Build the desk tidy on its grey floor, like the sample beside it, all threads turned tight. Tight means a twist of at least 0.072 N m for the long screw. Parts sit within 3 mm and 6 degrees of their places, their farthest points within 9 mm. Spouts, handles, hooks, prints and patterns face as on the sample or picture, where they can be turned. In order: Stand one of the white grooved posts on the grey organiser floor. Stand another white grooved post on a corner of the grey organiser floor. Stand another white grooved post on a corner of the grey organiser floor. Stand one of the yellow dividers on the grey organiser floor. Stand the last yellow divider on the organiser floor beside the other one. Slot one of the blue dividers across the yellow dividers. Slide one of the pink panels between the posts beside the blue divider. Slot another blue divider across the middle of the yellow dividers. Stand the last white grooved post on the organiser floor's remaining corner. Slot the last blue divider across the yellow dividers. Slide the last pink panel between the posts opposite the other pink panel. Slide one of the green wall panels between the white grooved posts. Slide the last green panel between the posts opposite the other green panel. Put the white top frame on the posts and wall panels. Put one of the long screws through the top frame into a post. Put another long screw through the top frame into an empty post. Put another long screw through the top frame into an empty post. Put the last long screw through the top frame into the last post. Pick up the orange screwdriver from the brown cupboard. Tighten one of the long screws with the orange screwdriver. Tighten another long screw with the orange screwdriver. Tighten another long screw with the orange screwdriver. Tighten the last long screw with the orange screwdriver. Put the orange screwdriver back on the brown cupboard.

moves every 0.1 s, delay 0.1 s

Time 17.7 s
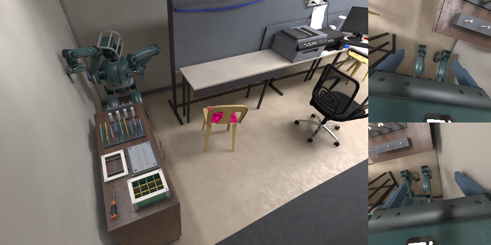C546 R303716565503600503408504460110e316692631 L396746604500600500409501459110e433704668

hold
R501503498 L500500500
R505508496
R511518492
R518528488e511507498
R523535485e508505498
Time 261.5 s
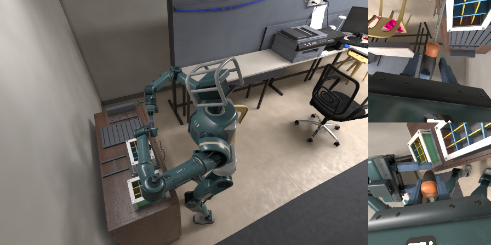C546 R447719449497574433490567574029e483690550 L448724445504571570400500505046e469683335

L499478474
R500500498501500500500 L498476464e523497476
R500500496504498501500 L499481457
R500501492509496502500 L499487452
R500501487514493503500e481478473 L498492450
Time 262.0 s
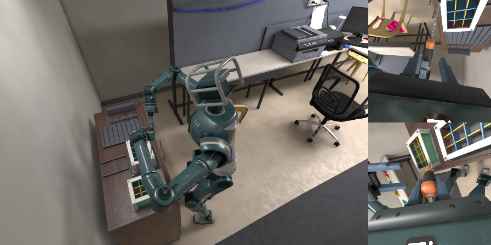C546 R447719448498577436488563576029e482689549 L448714428504571570400500505046e479682324

R500501482518491503500 L497494449
R499501480521490504500 L498495449
R499501480522490504500 L498495449
R499500481522490504500 L498495450
R499500481522490504500 L498495451
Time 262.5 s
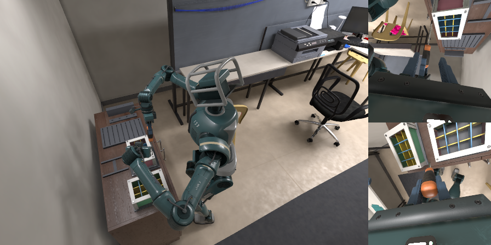C546 R446719438502595468471532590029e470677528 L446710400504570571400500505046e496688311

R499500482520490504500 L498495453499500500500e523502491
R499499486516492504500 L499496462
R499499491510495503500 L499497475
R499500495505497501500 L499499486
hold
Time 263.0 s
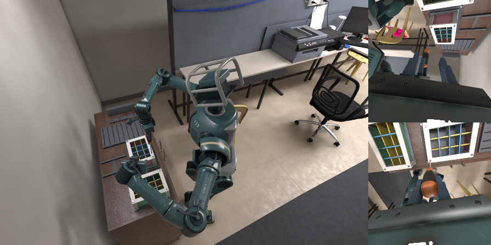C546 R446719430500600497457503590029e466668504 L446708380504571571400500505046e506691307

R500500500
R500499500500500500500
R500499500
L500500500
R500500500500497500500
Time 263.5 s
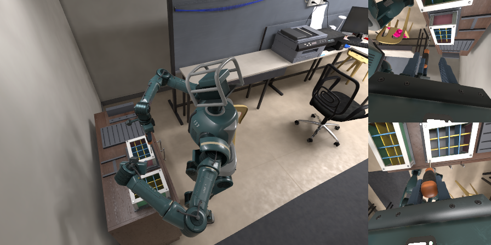C546 R446719430500600498456502590029e466668502 L445708380504571570400500506046e507691307

R500500500500491500500
R500500500500480500500e499502500
R500500500500467500500
R500499500501458500500
R500499500501453500500e497508498 L500500500
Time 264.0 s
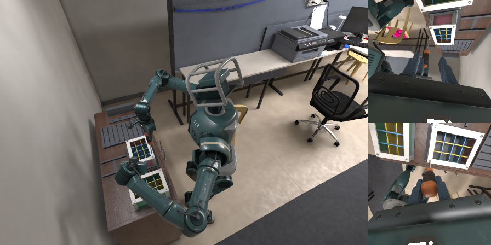C546 R446719430500600498426502568029e465669502 L445708380504571570400500506046e507691307

R500499500500450500500
R500500500500449500500e498506500
R499500500500449501500
R500499500501449500500
R500499500501450500500
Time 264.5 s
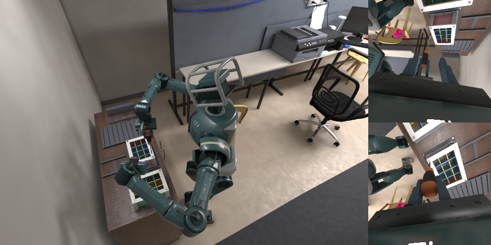C546 R446719430499600499400499491029e463673502 L445708380504571570400500506046e507691307

R500499500500450500500e498506499
R500500500500449500500
R500499500500449500500
R500500499501450500500e499504499
R500499499501453501500
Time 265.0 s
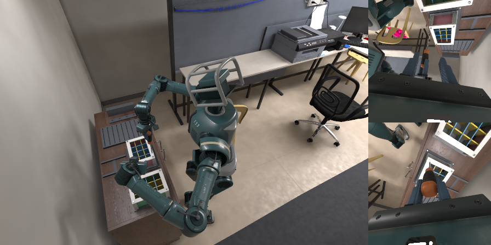C546 R446719430499600499457499410029e462678502 L445708380504571570400500506046e507691307

R500499500500462501500
R500500500500474500500
R499500500500486500500
R500500500500494500500
hold
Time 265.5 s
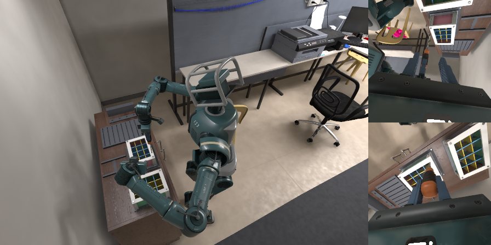C546 R445719430498600499506499400029e462680501 L445708380504571570400500506046e507691307

hold
hold
R500506500500488499500
R500513501501476499500
R500517501500472500500e498510502
R500518500500475500500e499508504
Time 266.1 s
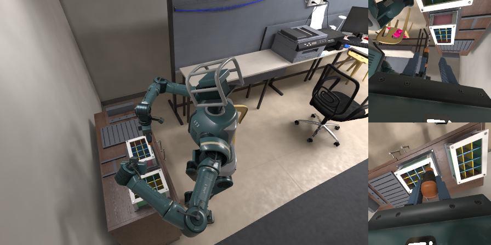C546 R446722430499600499524499403029e461682502 L445708380504571570400500506046e507691307

R500516500500487500500
R500513500500502500500
R500507500500518500500
R500502500500531500500
R500501500500543500500
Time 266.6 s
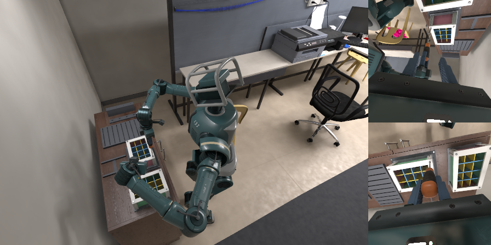C546 R445729430498600499535500406029e461686503 L445708380504571570400500506046e507691307

R500501501500551500500
R500501501500555500500e501494500
R500501501500556500500
R500501500501556499500
R500501500501555499500e501494499
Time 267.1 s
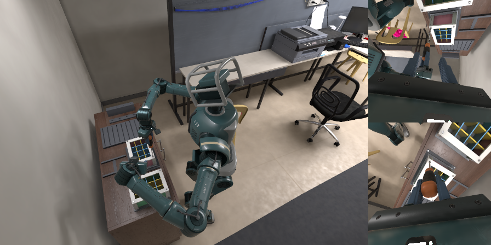C546 R446729431499600500446499416029e461683503 L445708380504571570400500506046e507691307

R500502500501556500500
R501502501500556500500
R500502501500556500500e502493502
R500502501500556499500
R500502500501556499500
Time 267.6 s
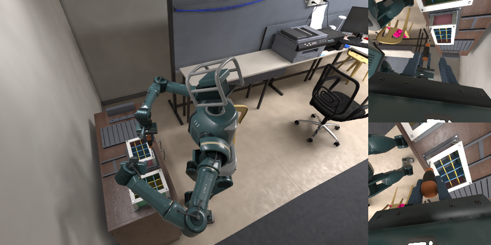C546 R446729431501600499400501502029e462680503 L445708380504571570400500506046e507691307

R501502500501556500500
R501502500501555500500e502492501
R500502500501555500500
R500502500501556499500
R500502501501556500500e503490501
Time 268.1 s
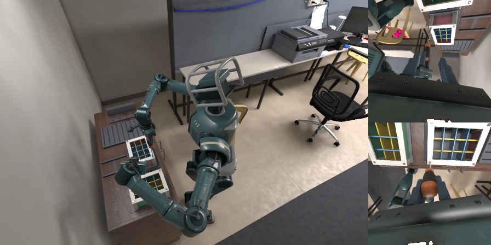C546 R446729430502600498450503587029e463677503 L445708380504571570400500506046e507691307

R501503501501556500500
R501503501501556500500
R500503501501556500500e504489499
R500503501501556499500
R500503501501555499500
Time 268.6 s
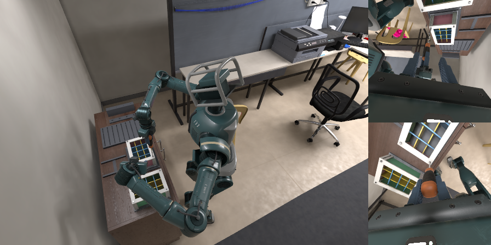C546 R446729430501600496549503587029e464671504 L446708380504571570400500506046e507691307

R500502501502551500500e505487496
R500498501502533500500
R500494501501508500500
R500492500501477500500
R501493500500453500500e496508500
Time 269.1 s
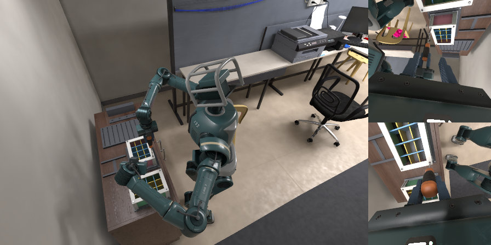C546 R446728430500600496593502536029e466666503 L445708380504571570400500506046e506691307

R501497499500443499500e496510502
R500499500499441499500
R500500500499440500500
R500500500499441500500e496510499
R500500500500441500500
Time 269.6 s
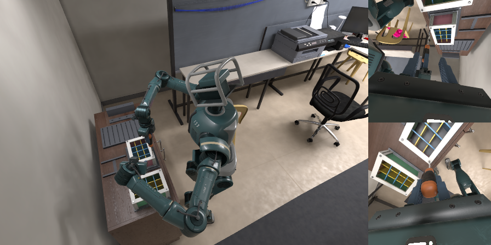C546 R446726431502600497521503598029e464672504 L445708380504571570400500506046e507691307

R500499500500440500500
R500499500500440500500e498508499
R500500500500440500500
R500499500499441500500
R500500500499441500500e498507499
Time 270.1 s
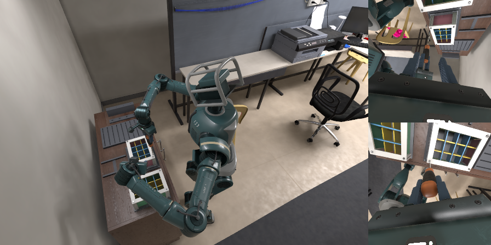C546 R446726431502600499422502563029e462677503 L445708380504571570400500506046e507691307

R499500500500441500500
R499500500500440500500
R499500499500440500500e499505500
R500500500500440500500
R500499499500441500500
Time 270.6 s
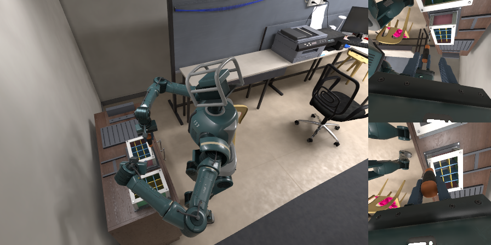C546 R445727431501600501409501459029e461681502 L445708380504571570400500506046e507691307

R500499499499441500500
R500500500499441500500e499505501
R500500500499440500500
R500502500500440500500
R500504500500445501500e499506500
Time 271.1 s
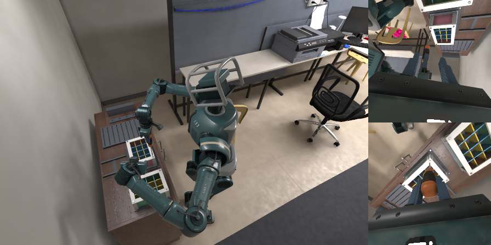C546 R445726431499600499496499400029e461685502 L445708380504571570400500506046e507691307

R500506499500468501500e500503502
R500508500500495500500
R500506500500517499500
R500504500500531499500
R500504501500543499500
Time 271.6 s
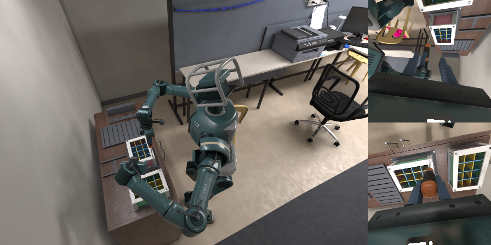C546 R445729430498600499534500406029e460687502 L446708380504571570400500506046e507691307

R500504501500552499500e500497499
R500504501500556499500e501493500
R501504501501557499500
R501504501501557499500
R501504501501557499500
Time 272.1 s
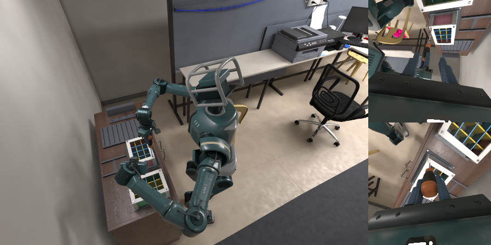C546 R445729431499600499447499415029e461684503 L446708380504571570400500506046e507691307

R501504501501556499500
R501505501501556498500e501495500
R501505500500557498500
R502505500500557499500
R502505500500557499500
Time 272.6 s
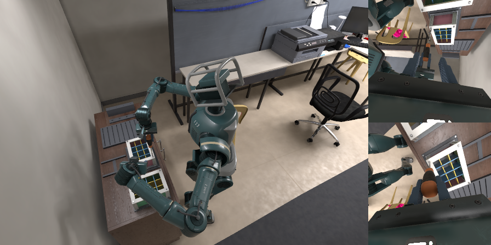C546 R445729431500600500400500502029e461682503 L446708380504571570400500506046e507691307

R501505500500557498500e501495502
R500505500500557498500e502493503
R501505500500556499500
R501505499500556500500
R500505499500557500500
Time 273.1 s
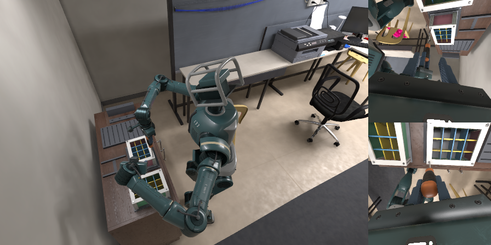C546 R445728431502600499442502581029e462678503 L446708380504571570400500506046e507691307

R500505500499557500500e502493503
R500505500499557500500e503491503
R499506500500557500500e503491501
R499506499501556500500e503491500
R499506500501557501500
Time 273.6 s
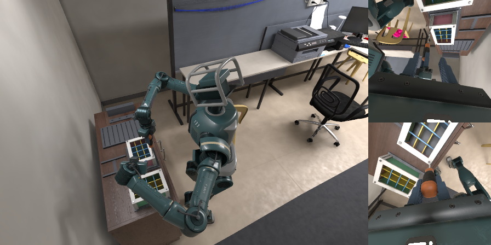C546 R446728431502600496549502587029e464673504 L446708380504571570400500506046e507691307

R499506501501553501500
R499506501501534501500
hold
R499506501501503501500
hold
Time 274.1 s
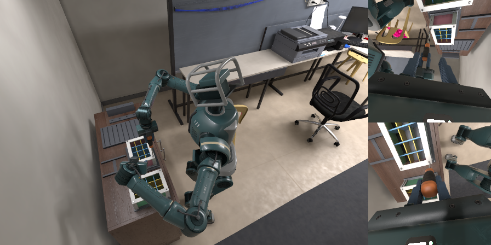C546 R446728430500600496594501535029e465670504 L446708380504571570400500506046e507691307

hold
R499500500
R499494500500496501500
R499492499500475501500
R500493499500454500500e498505500
R500497500500443500500e497508500
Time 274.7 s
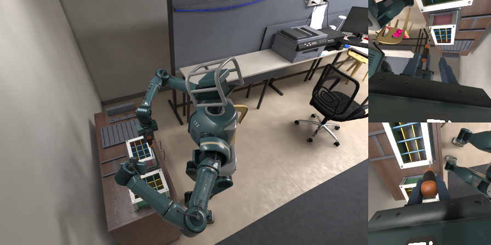C546 R446726430499600496587502548029e465670504 L445708380504571570400500506046e507691307

R500499500500441500500
R500500500500441500500
R500500500500441500500e497510499
R500500500500440500500
R500500500500440500500
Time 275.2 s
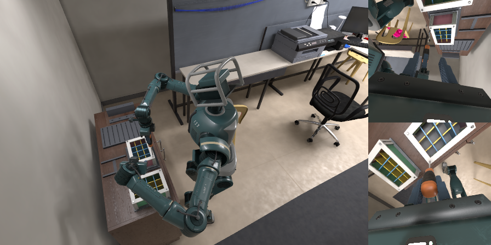C546 R446726430501600497510503599029e463675504 L445708380504571570400500506046e507691307

R500500500500440500500e498507498
R500499500500441500500
R500499500500441501500
R500500500500441500500e498507498
R500500500500440500500
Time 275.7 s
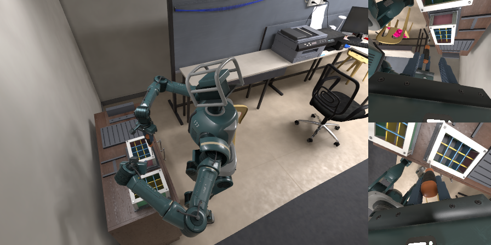C546 R446726430501600499410502544029e462680502 L445708380504571570400500506046e507691307

R499500500500440500500e499504499
R500500500500440501500
R500500500500441501500
R500500500500440500500e499505500
R499499499500440500500
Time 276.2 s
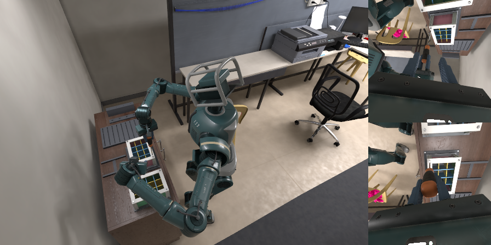C546 R446726431500600500414500449029e461683502 L445708380504571570400500506046e507691307

R500499499500440500500
R500500500500440500500e499506500
R500502500500441501500
R500504500500446501500
R500507499500468500500
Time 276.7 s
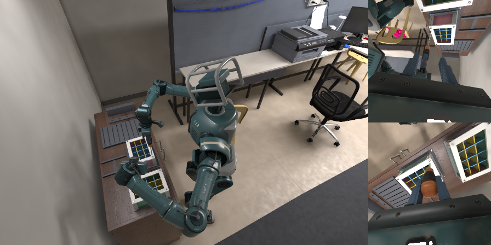C546 R445726430498600499517499402029e460686502 L445708380504571570400500506046e507691307

R500508500500495500500e500502502
R500506500500517500500e500499500
R500502500500531500500e500498499
R500501500500543499500
R500501501500551499500
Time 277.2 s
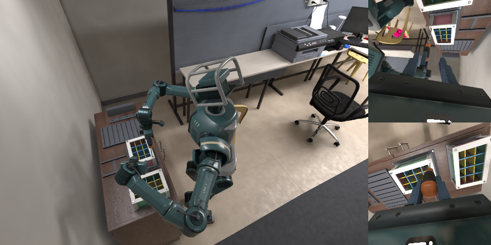C546 R445729430498600499528499404029e460688502 L445708380504571570400500506046e507690307

R500501501500554500500e501495500
R500501501500555500500
R500501501500556499500
R500501501500556499500e501494501
R501502500501556499500
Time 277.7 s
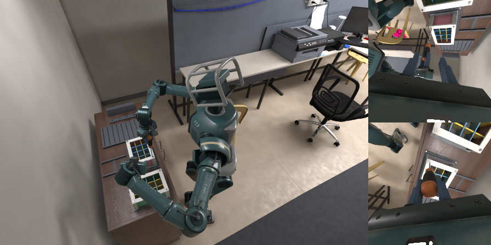C546 R445729430499600499431499428029e460686502 L445708380504571570400500506046e507691307

R501502500501556499500
R500501500500555499500
R500500501500555500500e501494501
R500499501500556500500
R501499500501556500500
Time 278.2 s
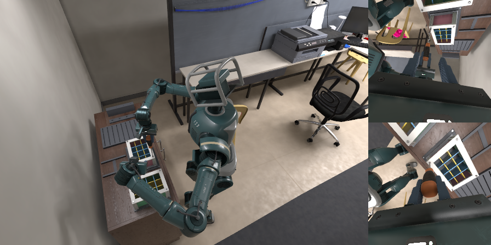C546 R445729430501600499403502522029e461684502 L445708380504571570400500506046e507691307

R501499500501555499500e502491501
R501500500500555499500
R501500500500556499500
R501500500500556499500
R501500499500556499500e502492502
